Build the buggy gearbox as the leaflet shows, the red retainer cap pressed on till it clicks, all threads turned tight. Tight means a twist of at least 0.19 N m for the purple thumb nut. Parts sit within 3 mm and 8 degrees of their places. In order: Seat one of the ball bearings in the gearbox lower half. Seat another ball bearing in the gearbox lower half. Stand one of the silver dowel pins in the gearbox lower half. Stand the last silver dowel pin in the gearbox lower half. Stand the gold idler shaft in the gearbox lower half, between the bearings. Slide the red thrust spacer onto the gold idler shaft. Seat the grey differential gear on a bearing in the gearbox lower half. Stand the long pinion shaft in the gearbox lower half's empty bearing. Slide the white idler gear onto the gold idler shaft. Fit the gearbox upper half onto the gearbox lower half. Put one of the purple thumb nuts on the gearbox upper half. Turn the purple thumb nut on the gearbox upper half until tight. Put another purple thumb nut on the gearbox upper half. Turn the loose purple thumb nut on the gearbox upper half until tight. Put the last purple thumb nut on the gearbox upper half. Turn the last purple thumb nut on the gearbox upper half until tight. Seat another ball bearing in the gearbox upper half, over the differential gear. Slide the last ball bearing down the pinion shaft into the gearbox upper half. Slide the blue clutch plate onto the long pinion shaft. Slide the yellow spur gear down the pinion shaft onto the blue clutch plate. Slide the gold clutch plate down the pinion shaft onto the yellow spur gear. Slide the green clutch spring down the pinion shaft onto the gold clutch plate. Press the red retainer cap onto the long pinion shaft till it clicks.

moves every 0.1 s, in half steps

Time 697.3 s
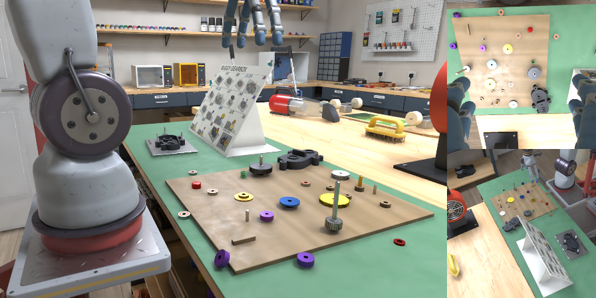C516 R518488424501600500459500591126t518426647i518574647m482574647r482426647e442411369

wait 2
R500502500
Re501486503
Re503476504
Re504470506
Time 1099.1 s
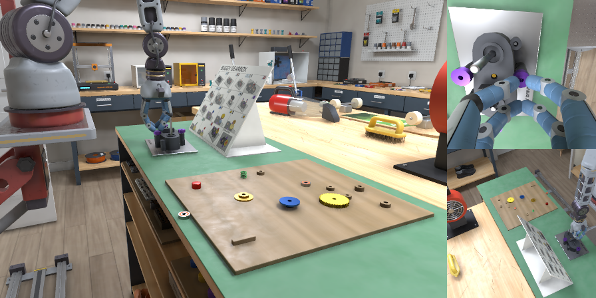C516 R449551512494600507409498459007t517490647i518513647m482505646r482495646e437397491

R500496498500494500500t501514493i500480491m500483491r500516491
R495496494500456500500t501503497i500492496m500498497r500502497
R491496491500414500500t501495499i500501499m500508500r500491500
R491496489500390500500t501494500i500502500m500509501r500491501
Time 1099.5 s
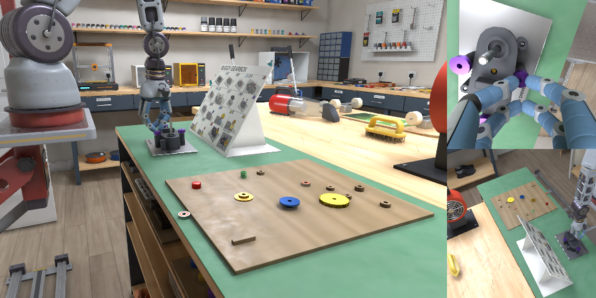C516 R449550511493600505419497441007t518490647i518513647m482506646r482494646e437396491

R491498487500386500500m500508501
R493502487500386500500r500496501
R497502484500386502500i500501500r500498500
R501500486500386502500
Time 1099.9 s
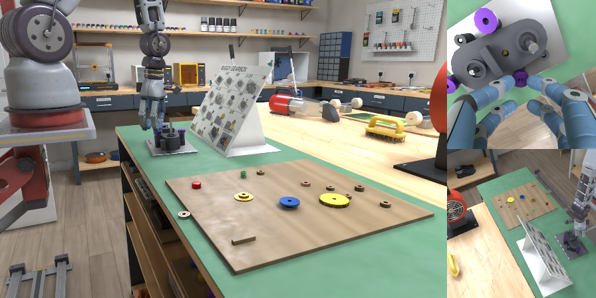C516 R447550508491600498499498400014t519485647i518515647m482515646r482486647e436396491

R503500486500388500500
R505500488500388500500t500501500
R509500487500388500500
R511500489500388500500
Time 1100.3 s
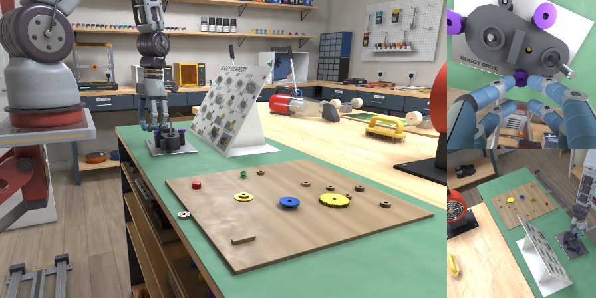C516 R448550505496600492573497431014t519485647i518515647m482515646r482485646e435396492

R513500491500388500500
R516504495500388500500
R514506497500394500500
R508504499500432500500
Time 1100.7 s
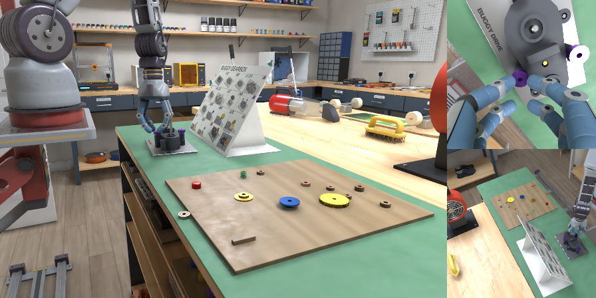C516 R452551503503600491600497505013t519486647i518515647m482515646r482485646e435396492

hold
Rt499499500
hold
Rt499501500i500498500m500499500r500501500
R502502502500500500500t500504500i500495500m500496500r500505500
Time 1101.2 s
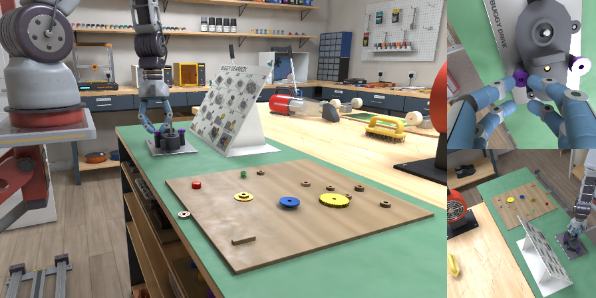C516 R452551503504600492599497516013t518486646i518515647m482515646r482485646e435396492

R500504502500508500500
R494504503500546500500t500505500i500495500m500495500r500505500
R488504503500588500500t500506500i500494500m500495500r500505500
R486504505500610500500i500493499m500495500r500505500
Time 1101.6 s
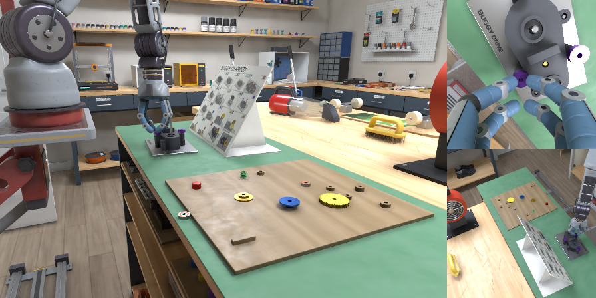C516 R451551504501600491599497485009t518489647i518514648m482510647r482491647e435396492

R486506505498614500500t501501500i500492499m500495500r500505500
R489506509498614500500t501501499i500491499m500496500
R491506511498616500500
R493508515500616500500t501508497i500489495m500492496r500509496
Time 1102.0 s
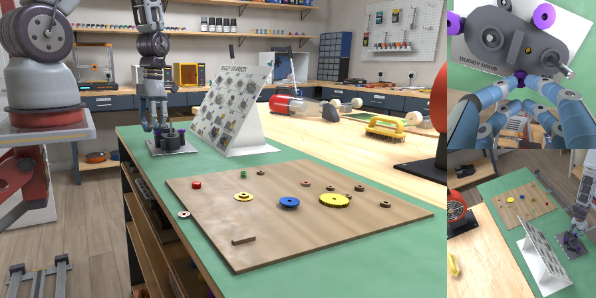C516 R448550505495600493557497418007t518488647i518511648m482507647r482493647e435396492

R493508517500616502500t500518491i500476486m500478487r500523487
R497508516500616502500t500527485i500464476m500467477r500534476
R501506516500616502500t500528483i500460473m500465475r500536474
R503506516500614500500i500460474
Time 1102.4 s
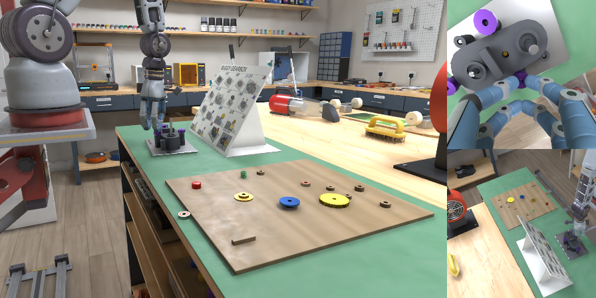C516 R447551509491600500478498403006t518490647i518512647m482505646r482495646e437397492

R507506515500614500500r500535475
R509506513500616502500
R511506511500608502500
R509506507500570500500
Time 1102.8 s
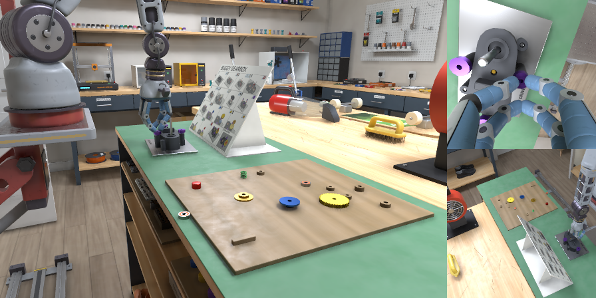C516 R449551511493600506415497448006t518490647i518512647m482505646r482496646e437397491

R505506506502528500500
R502506504502506502500
hold
hold
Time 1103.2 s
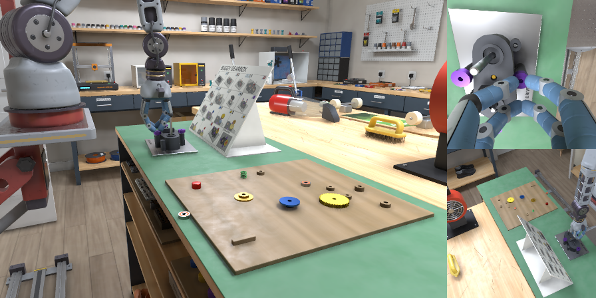C516 R449551511494600506409497459006t518490647i518512647m482505646r482496646e437397491

R500502502t501528484m500466476
R500498500502494500500t501521489i500469482m500475484r500525484
R496498498502458500500t501507496i500487493m500494495r500506495
R492498497500420502500t501497499i500501498m500508500r500491500
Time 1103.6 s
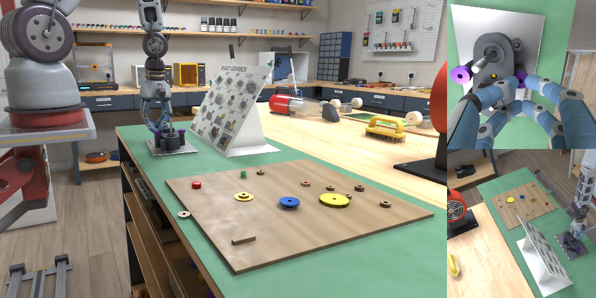C516 R449551511494600506414498448006t518489647i518512647m482505645r482495646e437396491

R491498495500398502500t500495500i500503499m500510501r500490501
R491498491502394500500i500503500
R495498488502394500500i500503500
R497500486500394500500i500501500
